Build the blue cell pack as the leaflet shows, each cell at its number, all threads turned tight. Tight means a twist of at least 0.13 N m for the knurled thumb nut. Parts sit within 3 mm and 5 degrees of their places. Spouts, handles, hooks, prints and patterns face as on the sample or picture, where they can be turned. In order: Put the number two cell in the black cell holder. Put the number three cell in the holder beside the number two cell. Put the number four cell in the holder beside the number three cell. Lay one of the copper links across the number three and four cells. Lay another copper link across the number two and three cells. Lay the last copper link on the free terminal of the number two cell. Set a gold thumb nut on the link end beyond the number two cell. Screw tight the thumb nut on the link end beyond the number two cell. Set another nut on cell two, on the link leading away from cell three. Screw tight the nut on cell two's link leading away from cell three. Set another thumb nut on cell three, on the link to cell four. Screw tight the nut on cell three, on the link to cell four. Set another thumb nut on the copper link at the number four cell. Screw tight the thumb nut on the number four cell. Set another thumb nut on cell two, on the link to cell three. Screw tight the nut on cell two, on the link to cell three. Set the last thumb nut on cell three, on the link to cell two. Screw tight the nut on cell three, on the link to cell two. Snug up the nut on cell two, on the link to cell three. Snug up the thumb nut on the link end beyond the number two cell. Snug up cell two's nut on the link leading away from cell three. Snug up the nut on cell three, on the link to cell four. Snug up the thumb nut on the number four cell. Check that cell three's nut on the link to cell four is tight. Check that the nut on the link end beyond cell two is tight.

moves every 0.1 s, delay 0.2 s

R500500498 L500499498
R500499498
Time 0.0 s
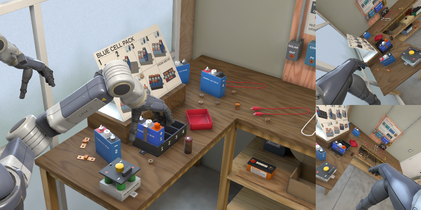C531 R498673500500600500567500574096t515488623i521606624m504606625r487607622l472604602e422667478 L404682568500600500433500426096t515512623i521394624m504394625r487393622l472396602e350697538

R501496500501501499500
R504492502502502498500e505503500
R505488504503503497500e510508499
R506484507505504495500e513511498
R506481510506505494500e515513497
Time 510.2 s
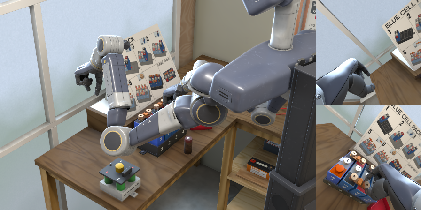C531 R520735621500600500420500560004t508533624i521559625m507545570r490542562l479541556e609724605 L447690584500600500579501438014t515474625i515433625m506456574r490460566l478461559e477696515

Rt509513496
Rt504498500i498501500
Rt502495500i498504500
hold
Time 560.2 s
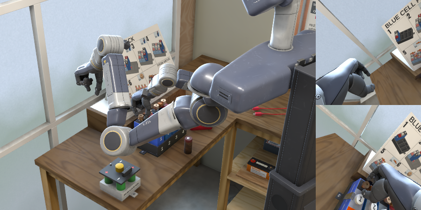C531 R489735613500600500420500559016t515525624i515569626m507543574r490541566l479539560e584710607 L447690584500600500579501438014t515474625i515433625m506456574r490460566l478461559e477696515

hold
hold
R502499500
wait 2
R502499500t500504500i500495500
Rt500506500i500494500
Rt500506500i500493500
Rt500505500i500493500
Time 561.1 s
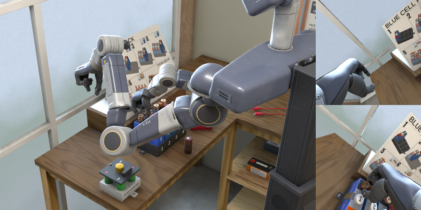C531 R489735613500600500420500559014t515526625i515567626m507543574r490541566l479539560e585711607 L447690584500600500579501438014t515474625i515433625m506456574r490460566l478461559e477696515

Rt500504500i500498500
Rt500503499i501495498
Rt501509497i502489496m500500498r500500498l500500498
Rt502515495i503482494m500500497r500500497
Rt502517494i503481493l501500497
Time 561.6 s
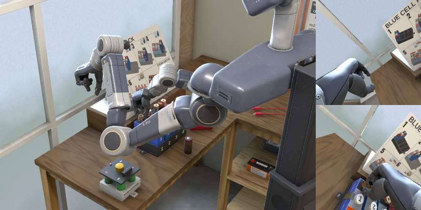C531 R489735613500600500420500559007t515531625i515563626m507543574r490541566l479539560e585711607 L447690584500600500579501438014t515474625i515433625m506456574r490460566l478461559e477696515

Ri503482494m500500497r500500497l501500497
Rm500500497r500500497
Rm500500497l500500498
Rt501513496i502484495m500500497r499500497l500500498
Rt502515495i503483494m500500497l500500498
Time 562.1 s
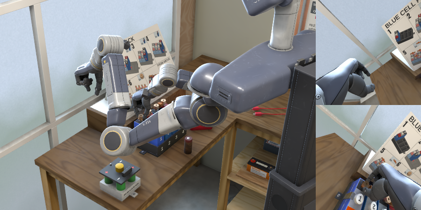C531 R489735613500600500420500560005t515532624i516562626m507543569r491540562l479539556e585711607 L447690584500600500579501438014t515474625i515433625m506456574r490460566l478461559e477696515

Ri503482494m500500497r500500497l500501498
Rt502516495m500500497r500501497l500501498
Rm500500497l500501498
hold
hold
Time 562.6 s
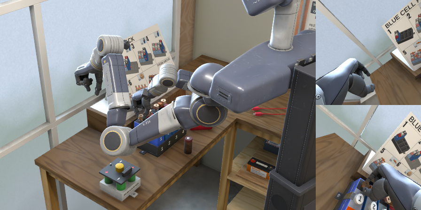C531 R489735613500600500420500559006t515532624i515562626m507544566r490540558l479540553e585711607 L447690584500600500579501438014t515474625i515433625m506456574r490460566l478461559e477696515

Rm500501499r500501499l500501499
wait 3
Rt501511497i502489497m500500501r500500501l500500501
Rt500497500i500503500m500500502r500499502l500499502
Rt499495500i501505500m500499503r500499503
Rt494497500i505503500m500499503l501499502
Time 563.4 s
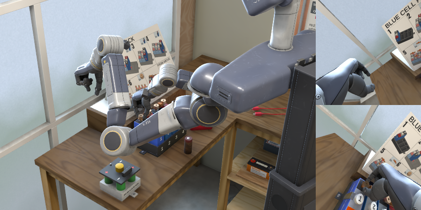C531 R489735613500600500420500559007t515532624i515562626m507544563r490542557l478542551e585711607 L447690584500600500579501438014t515474625i515433625m506456574r490460566l478461559e477696515

Rt490501500i510499500m500500503r500500502
Rt487505500i512495500r500500502l501500502
Rt491507500i509493500m500500502
Rt499510500i502491499
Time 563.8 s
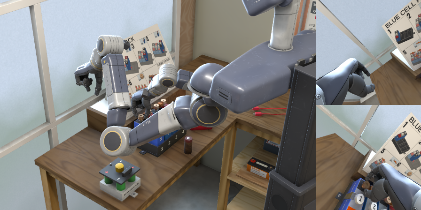C531 R489735612500600500419500559010t508529624i523565626m507544567r490541559l479540554e585711607 L447690584500600500579501438014t515474625i515433625m506456574r490460566l478461559e477696515

Rt508514498i495486496r500500501l500500501
Rt512518496i492483494m500500501
Rt514511497i494487495
Ri495487495r500500501
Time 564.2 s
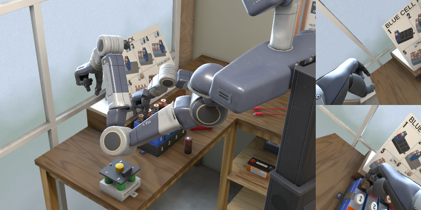C531 R489735612500600500420500559000t504537624i527557626m507544568r490541561l479540555e585711607 L447690584500600500579501438014t515474625i515433625m506456574r490460566l478461559e477696515

Rt514511497i495487495
Rt514513496i495486494
Rt513514495i494485493
Rt514516494m500500501
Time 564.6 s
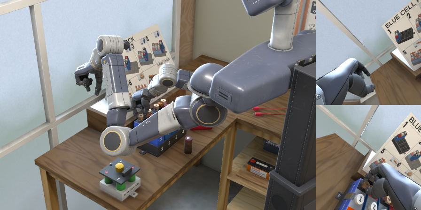C531 R489735612499600500419500559001t506535624i525558626m507544569r490541562l478540556e585711607 L447690584500600500579501438014t515474625i515433625m506456574r490460566l478461559e477696515

Ri495484493l500500501
Rt514518493
hold
Rt507498500i499502500
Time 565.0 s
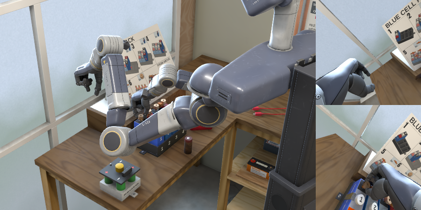C531 R489735612499600500419500559004t507534624i518560626m507544570r490541562l478540556e585711607 L447691584500600500579500438014t515474625i515433625m506456574r490460566l478461559e477696515

Rt505494500i499505500
Rt504494500i499506500
Rt499496500i502504500
Rt491500500i508501500
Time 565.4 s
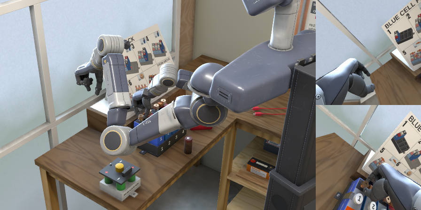C531 R489735613500600500420500559009t515530624i515563626m507544570r490541562l478540557e585711607 L448690584500600500579501438014t515474625i515433625m506456574r490460566l478461559e477696515

Rt486504500i512496500
Rt487507500i512493500
Rt495509500i506492500
Rt505513499i498488498
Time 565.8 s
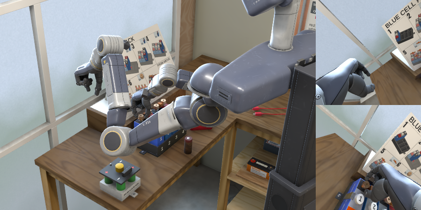C531 R489735613500600500420500559009t505530624i525564626m507544570r490541562l478540557e585711607 L447690584500600500579501438014t515474625i515433625m506456574r490460566l478461559e477696515

Rt512518497i493483495
Rt515512498i493486495
hold
Rt513511497i494487494
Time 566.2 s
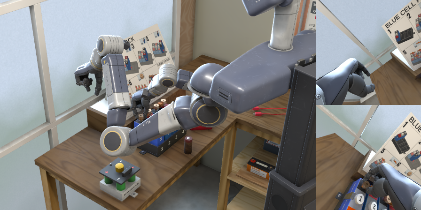C531 R489735613500600500420500559000t505537625i527557626m507544570r490541562l478540557e585711607 L447690584500600500579501438014t515474625i515433625m506456574r490460566l478461559e477696515

Rt513513496
Rt513514495i494486493
Rt514515494i495485493
Ri495484493
Rt514516494
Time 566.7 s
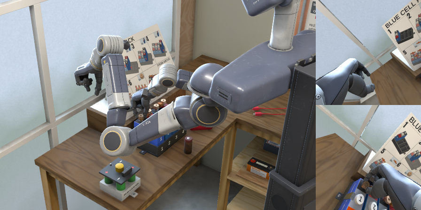C531 R489735613500600500419500559000t506536624i524558626m507544570r490541562l478540557e585711607 L447690584500600500579501438014t515474625i515433625m506456574r490460566l478461559e477696515

hold
Rt508516494
Rt506509497i501490497
Rt506498500i499501500
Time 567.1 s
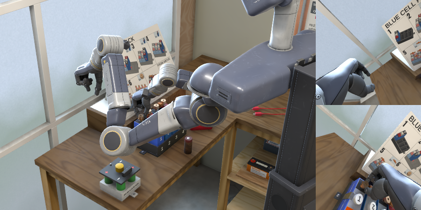C531 R490735614500600500420500560002t510535624i517560625m507544570r490541562l478540557e585711607 L448690584500600500579501438014t515474625i515433625m506456574r490460566l478461559e477696515

Rt506492501i498507501
Ri498506500
hold
Rt500499500
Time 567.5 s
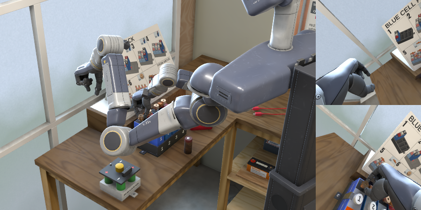C531 R489735613500600500420500560007t512531624i516562626m507544570r490541562l478540557e585711607 L447690584500600500579501438014t515474625i515433625m506456574r490460566l478461559e477696515

Ri501501500
Rt499500500i500499500
Ri500500499m499500502r500500502l500499501
Rr500499503l500500502
Ri500501500
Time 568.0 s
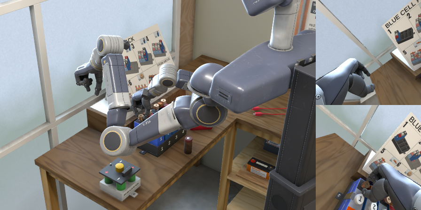C531 R489735613500600500420500559012t515528624i515566626m507544570r490541562l478540557e585711607 L447690584500600500579501438014t515474625i515433625m506456574r490460566l478461559e477696515

R502498499t500497500i500503500m500500502r500500502l500500501
R502495500m500500502l501499501
R502491501i500502500l501499501
R503488502m500500501
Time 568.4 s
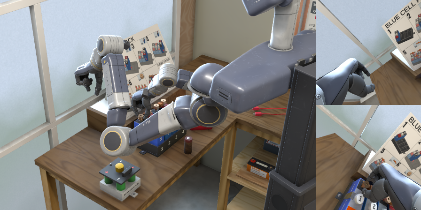C531 R489735613500600500420500559014t515526624i515567625m506544573r490540565l478540558e585711607 L447690584500600500579501438014t515474625i515433625m506456574r490460566l478461559e477696515

R508489508
R514493517
R517499521e513502510
R517503520
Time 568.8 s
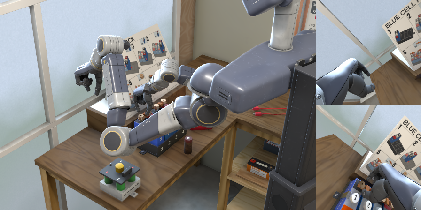C531 R491731615499600500420500559017t515525624i515569625m506544574r490541566l479539559e585710608 L447690584500600500579501438014t515474625i515433625m506456574r490460566l478461559e477696515

R512506513
R506509505
R502509500
R501507499
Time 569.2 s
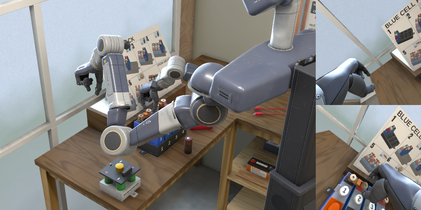C531 R497732623499600500420500559017t515525624i515569625m506544574r490541566l479539559e591712611 L448690584500600500579501438014t515474625i515433625m506456574r490460566l478461559e477696515

R501504499
hold
R502500500
hold
